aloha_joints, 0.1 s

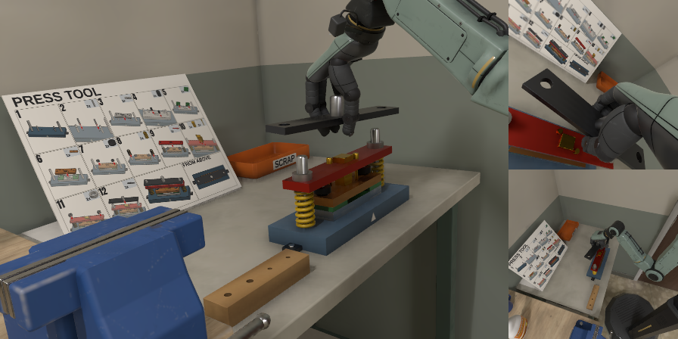R joints -32 -1 129 -5 -93 -5, 453 227 164, 4 -11 -99, 84 55 -3, 27, tips 20 34 148, 31 81 149, 9 78 148, -13 51 67. Torso joints 752. Base. Camera -383 383 306, 97 0 -24, -2 -100 -8
[-0.558, -0.025, 2.260, -0.080, -1.616, -0.091, 0.23, 0.020, 0.034, 0.148, 0.031, 0.081, 0.149, 0.009, 0.078, 0.148, -0.013, 0.051, 0.067, 0.752, 0.000, 0.000, 0.000]

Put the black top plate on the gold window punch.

[-0.554, -0.052, 2.306, -0.021, -1.639, -0.180, 0.10, 0.021, 0.051, 0.143, 0.029, 0.071, 0.147, 0.008, 0.074, 0.146, -0.013, 0.051, 0.067, 0.752, 0.000, 0.000, 0.000]
